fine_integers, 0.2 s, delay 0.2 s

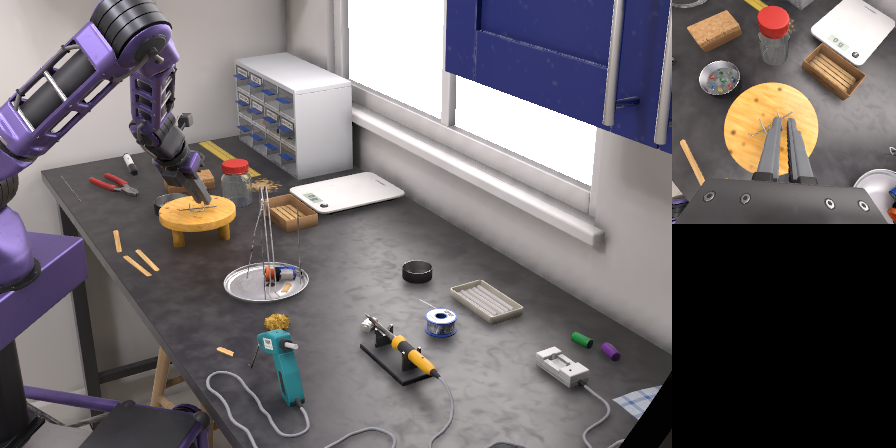R 180 466 92, 7 58 -81, 99 -12 0, 8. Camera 963 -1132 792, -27 88 -40, 96 29 -2
17975,46565,9250,-19911,-17667,-6405,829

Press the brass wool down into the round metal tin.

21693,41115,12683,-22217,-15475,-7077,915
